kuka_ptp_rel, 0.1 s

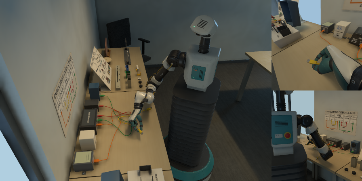R joints -8 31 126 23 -60 66, 454 -274 67, 31 55 -78, 84 -53 -4, 4, tips 16 34 124, 16 60 125, 6 45 63, -10 43 56, -22 41 52. Torso joints 305. Base. Camera 1311 114 1048, -74 -35 -58, -42 91 -1

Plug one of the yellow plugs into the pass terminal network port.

PTP_REL {A1 -0.04, A2 0.06, A3 0.01, A4 0.02, A5 0.05, A6 0.05}
GRIP(0.0)
